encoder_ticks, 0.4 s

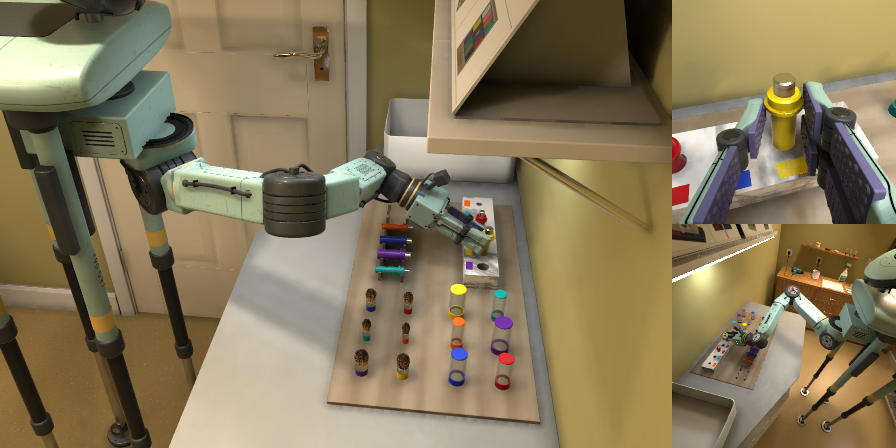R joints 38 106 -106 123 -150 85 112, 823 86 83, 89 -21 -41, -23 -97 0, 27. Torso joints 586. Base. Camera 735 -1012 868, -15 81 -57, 99 16 -3
2482,3255,842,3447,339,3019,3319,27,586,0,0,2048

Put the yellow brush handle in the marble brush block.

2544,3280,916,3417,557,2870,3156,18,587,0,0,2048
